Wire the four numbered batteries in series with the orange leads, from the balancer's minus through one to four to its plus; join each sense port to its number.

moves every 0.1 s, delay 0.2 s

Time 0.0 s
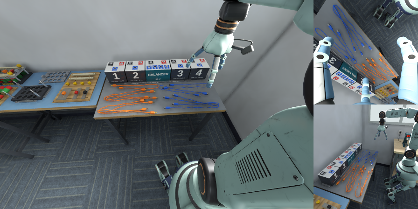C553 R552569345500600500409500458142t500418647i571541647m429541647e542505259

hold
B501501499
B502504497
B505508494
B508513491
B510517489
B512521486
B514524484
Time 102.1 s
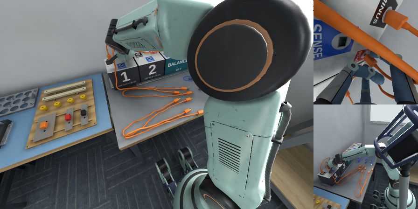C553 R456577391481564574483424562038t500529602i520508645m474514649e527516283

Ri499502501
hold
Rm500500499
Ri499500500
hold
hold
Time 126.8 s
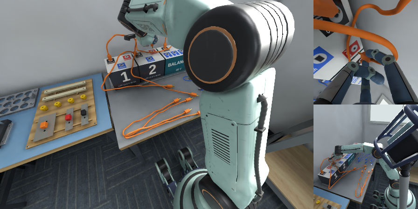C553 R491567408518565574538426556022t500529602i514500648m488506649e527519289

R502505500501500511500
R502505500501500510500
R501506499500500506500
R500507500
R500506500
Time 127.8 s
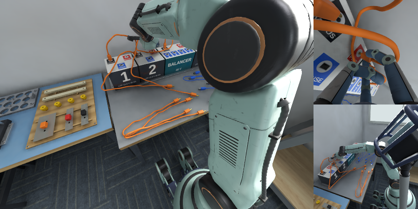C553 R491572407506566575551434555022t500529602i514500648m488507649e531516286

R500509500
R500512500
R500512501
R499508501
R500505501
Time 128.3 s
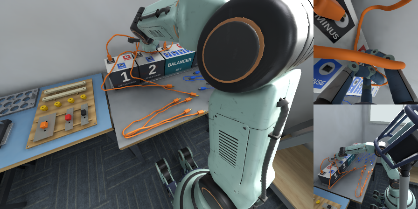C553 R491575407506566575551434554022t500529602i513498647m490512649e531516286

hold
hold
R500504501499497495500
R500504501499493489500
R500504501499492487500
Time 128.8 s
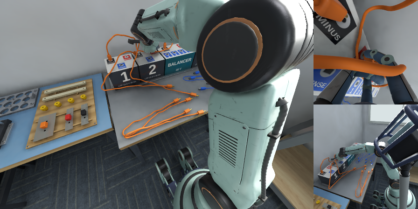C553 R491575407506566575550433555022t500529602i512497647m490512649e531516286

R500504501499492487500
R500504501499492487500
R500504501498493488500
R500504501498492487500
R500504501499493488500
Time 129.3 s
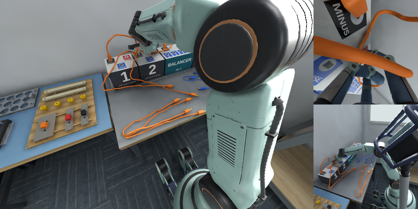C553 R491575407510565576526425561022t500529602i512499647m489511649e530517287

R501504500499496492500
hold
R501504501
hold
Ri505504500m496502500
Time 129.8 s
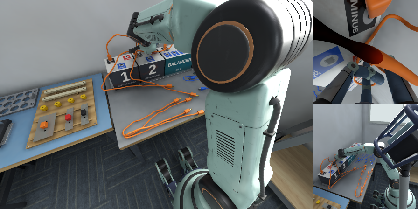C553 R491576407512564576511423563022t500529602i512500647m487510650e529517287

Ri509505499m489506500
Ri509505499m490505499
Ri509505499m490506500
Ri508507500m497501499
Ri504507501m499498499
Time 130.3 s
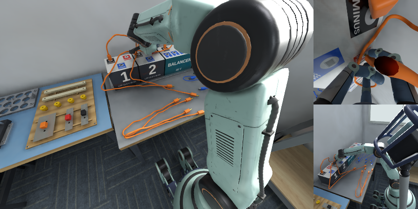C553 R492577407513564575511423564032t500529602i519504646m480514649e529517287

Ri501506501m501497498
Ri499503500
hold
Ri499501500
Rm499500499
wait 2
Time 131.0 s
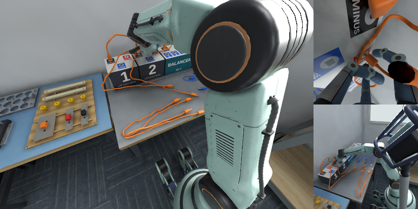C553 R492577407513564575511424564038t500529602i523513646m478513647e529517288

R500497501497500500500
R500494502493501501500
R500491503490501502500
R500489504487501503500
R501489504486501503500
R500489504486501502500
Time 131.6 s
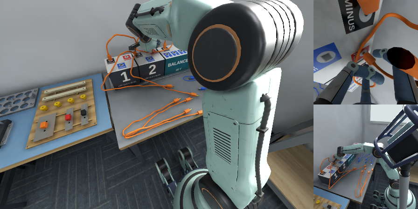C553 R491574408512571569512430570039t500529602i523513647m477513646e528519290

R500488504486501502500
R499489503487502503500
R499491503489502503500
R500493502492501502500
hold
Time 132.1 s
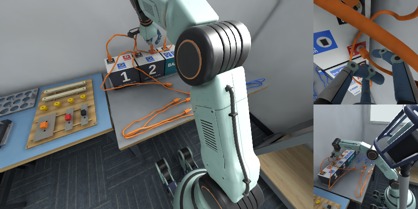C553 R492570409510586550516449584038t500529602i522512646m477513646e524528302

R500497500
hold
hold
Ri490496500m508495500
Ri487494501m512493501
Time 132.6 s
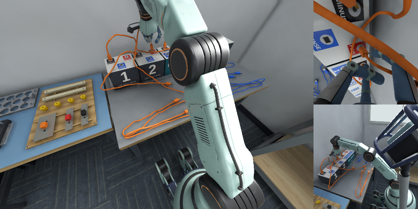C553 R491568409508591541518458589037t500529602i522511646m477513646e523534307

Ri487494500m513493501
Rm511494499
Rm507496499
hold
hold
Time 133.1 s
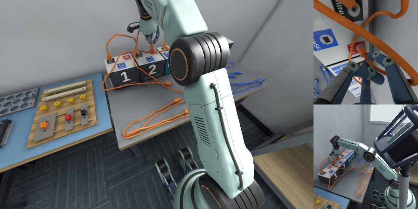C553 R491567409508590542518457589018t500529602i509505647m490506647e523534307

hold
hold
hold
R500505500
R500510499
R500512499i496498499m502498499
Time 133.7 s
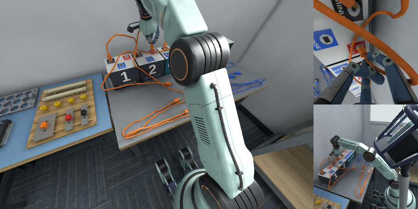C553 R491568409508590542518457589017t500529602i509505647m492505647e523534307

R500515500i494496498m504496498
R500517501i492492497m505494497
R500520501i490488495m506492496
R500516501i488484494m508489495
Ri487481491m509486493
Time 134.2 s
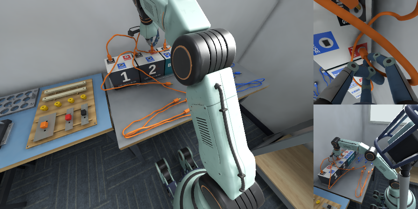C553 R491571409508590543518456588019t500529602i509508648m491507648e524532306

hold
hold
R500511500
R500506500
R500501499
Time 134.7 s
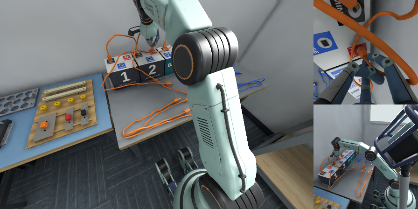C553 R491570410508589544518455587017t500529602i508507648m491505648e524531305

R500497498
R499497497i499501498m504503499
R499497497i498503496m506507498
Ri500506497m509510498
Ri497504495m510507496
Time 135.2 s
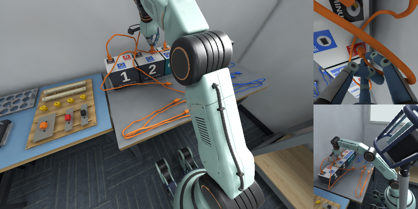C553 R492570409508590542518457588016t500529602i509503648m490503648e523533306

Ri495501496m509503496
Ri507505499m491503499
R500498499i508504500m487500500
Ri508503501m487499501
Ri505502502m492499501
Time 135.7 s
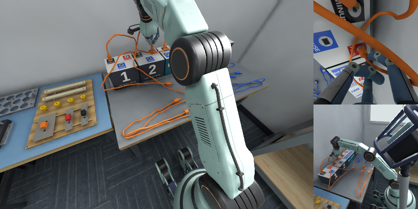C553 R491569409509590542518457589021t500529602i511508645m493512645e523533307

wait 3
Rm499500500
hold
hold
R498495491
R496489481
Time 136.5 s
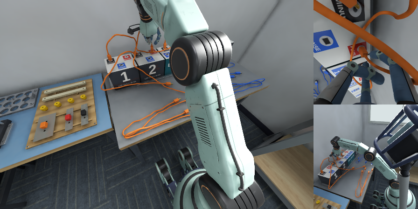C553 R492569409508590542518457589030t500529602i517509646m482510646e523533307

R494480474
R493473474
R495467479
R497463485
R498460491
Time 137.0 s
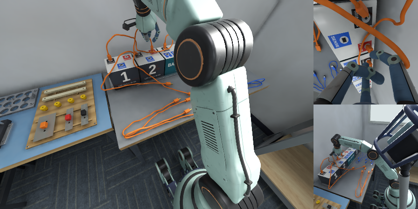C553 R489560399509590542518457589029t500529602i516509646m482510646e524526299

R498462495
R498472497
R500486497
hold
hold
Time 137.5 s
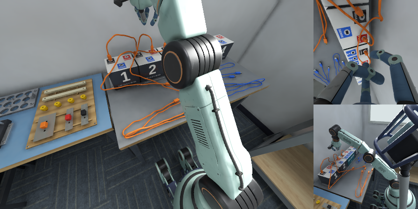C553 R488541394508590542518457589031t500529602i518510647m482510646e519534306

hold
hold
R498500500500494497500
R497499499499487495500
R495500498499482493500
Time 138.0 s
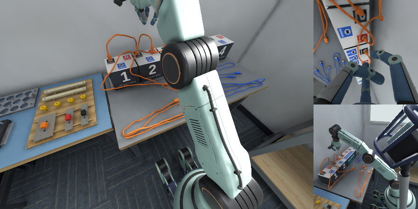C553 R488541394508590542517457589031t500529602i518510647m482510646e518536307

R494501499500479491500
R493501498500477491500
R493502499499476491500
R494502499499477491500
R493502499499477491500
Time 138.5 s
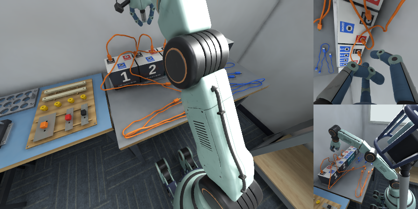C553 R485541393506590544477459588031t500529602i518510647m482510646e519531303

R494502498499477491500
R494502499500477491500
R494502499500477491500
R494503499499476490500
R494504499499476490500
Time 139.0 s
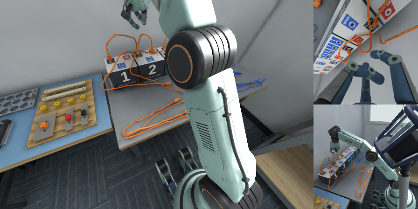C553 R482542393502589545435467569031t500528602i518510647m482510646e520528300

R494503499499477491500
R494502498499477491500
R494504499499477491500
R494504499500477491500
R494503500500477491500
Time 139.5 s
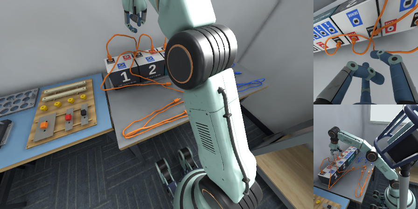C553 R478544392499590543407483533031t500529602i518510647m482510646e520528299

R494503499499477491500
R494505500499477490500
R495505500499476490500
R495504499499477491500
R496504499499477491500
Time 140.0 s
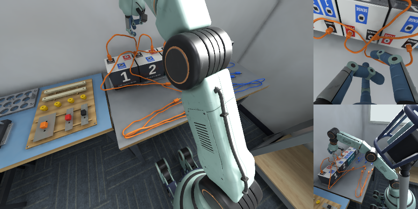C553 R475547392496591541401500490031t500529602i518510647m482510646e519529300

R495505500499477491500
R495505500500477491500
R496505500500477491500
R497505500499477491500
R496507501499477491500
